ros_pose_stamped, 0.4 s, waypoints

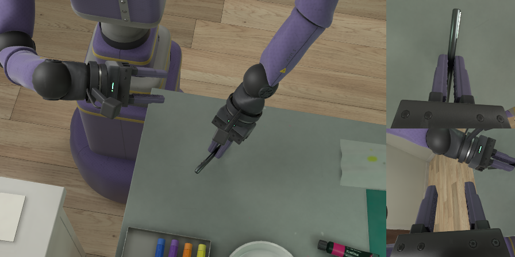R 304 139 226, -25 93 -25, 70 0 -71, 34. L 325 259 53, 43 -31 -85, -52 -85 5, 8. Camera 790 234 1076, -44 -3 -90, -16 99 5
right_pose: {position: {x: 0.3044, y: 0.1388, z: 0.2258}, orientation: {x: -0.692, y: -0.383, z: -0.147, w: 0.594}}
right_gripper: {position: 0.0338}
left_pose: {position: {x: 0.3254, y: 0.2593, z: 0.0534}, orientation: {x: 0.927, y: -0.255, z: 0.259, w: 0.096}}
left_gripper: {position: 0.0077}

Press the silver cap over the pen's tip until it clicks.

right_pose: {position: {x: 0.3033, y: 0.1387, z: 0.2258}, orientation: {x: -0.691, y: -0.383, z: -0.147, w: 0.595}}
left_pose: {position: {x: 0.3309, y: 0.2603, z: 0.0178}, orientation: {x: 0.942, y: -0.238, z: 0.230, w: 0.063}}
left_gripper: {position: 0.0000}
